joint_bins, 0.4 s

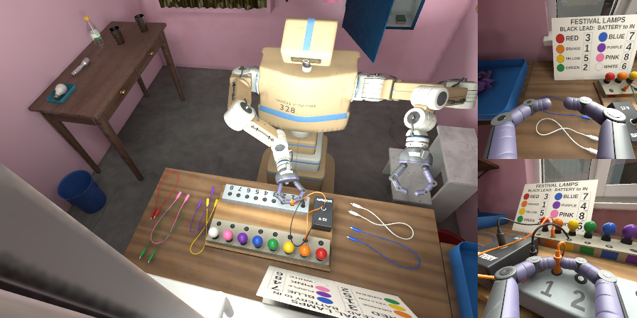R joints 111 -7 -130 104 -37 -79 -99, 543 20 67, 94 33 -10, 34 -94 0, 4, tips 0 -10 129, 0 10 131. L joints 136 61 -95 114 -74 -16 -129, 541 369 240, 84 0 -54, -1 -100 0, 17, tips 0 17 130, 0 -16 131. Torso joints 307. Base. Camera 1065 36 1048, -56 -22 -80, -23 97 -10

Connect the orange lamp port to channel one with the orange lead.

127 128 127 128 128 129 128 0 128 128 128 128 128 128 128 128 128 128 128 128 128 34 128 128 128 128 128 128 128 128 128 128
